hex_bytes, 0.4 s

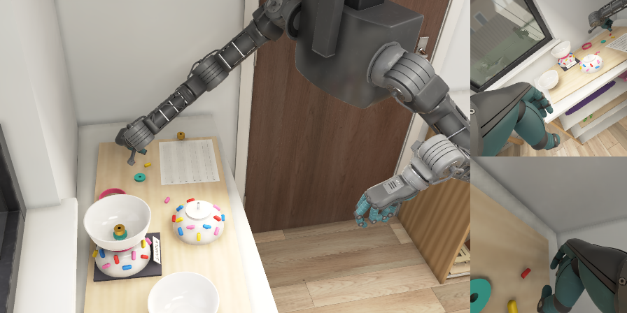R -304 1118 1401, 25 82 51, -87 -4 48, 21, tips 16 22 106, 17 72 107, 6 44 75, -10 40 66. L 372 871 853, 0 100 0, 98 0 21, 40, tips 15 -19 125, 23 -74 125, 6 -74 125, -10 -40 66. Base. Camera 1183, 3 63 78, 100 -4 0

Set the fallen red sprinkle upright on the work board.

8047BC8338C6C1DA21C9A80080080080080080080080080080080080080080080080080080095D800800800800800800800800800800800800800800800
